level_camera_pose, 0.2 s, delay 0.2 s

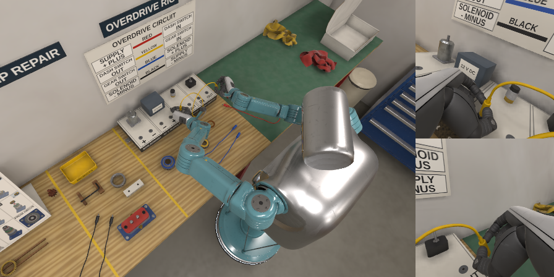R 120 1024 868, -64 69 35, 25 -24 94, 2, tips 17 34 106, 18 57 108, 6 45 63. L -60 1076 761, -4 46 89, 100 3 4, 2, tips 18 -34 107, 18 -57 108, 6 -45 63. Base. Camera 1141, 7 88 48, 100 -8 0
R530756467436569535525476594002t500500500i500500500m500500500 L485769440496546589600503504002t500500500i500500500m500500500 B500500500

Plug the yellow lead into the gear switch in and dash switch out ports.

R530756467436569535525476594000t500505498i501494497m500499501 L485770440496546589600503504000t500494497i501508495
